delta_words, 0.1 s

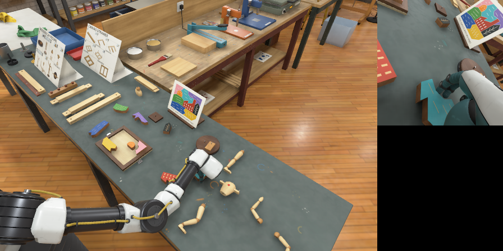R 51 982 655, -1 100 1, -22 -1 97, 61, tips 15 8 125, 24 83 125, 6 85 126, -10 40 66, -22 39 59. Base. Camera 1887, 0 71 71, 100 0 0

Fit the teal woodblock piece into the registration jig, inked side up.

R down 3 tipaway 0 close 8t500503500i500495500m500495500r500500500l500500500 B500500500
